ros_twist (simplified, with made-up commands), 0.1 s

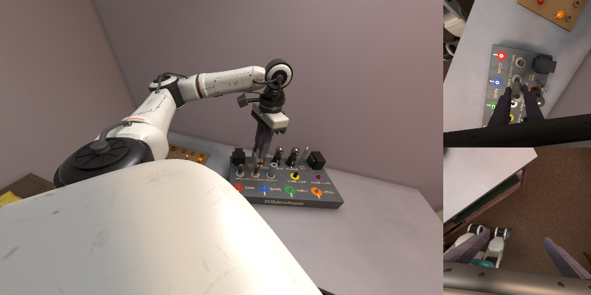R 330 -260 1093, 0 0 -100, 0 -100 0, 128. L 420 362 985, 0 0 -100, 22 98 0, 25. Base. Head 62 40. Camera 110 75 1339, 36 68 -64, 88 -47 0

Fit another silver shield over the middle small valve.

right_twist: {linear: {x: 0.000, y: 0.000, z: 0.000}, angular: {x: 0.00, y: 0.00, z: 0.00}}
right_gripper: {position: 0.128}
left_twist: {linear: {x: 0.000, y: 0.000, z: -0.063}, angular: {x: 0.00, y: 0.00, z: 0.00}}
left_gripper: {position: 0.000}
cmd_vel: {linear: {x: 0.000, y: 0.000}, angular: {z: 0.00}}
head: {pan: 0.00, tilt: 0.00}
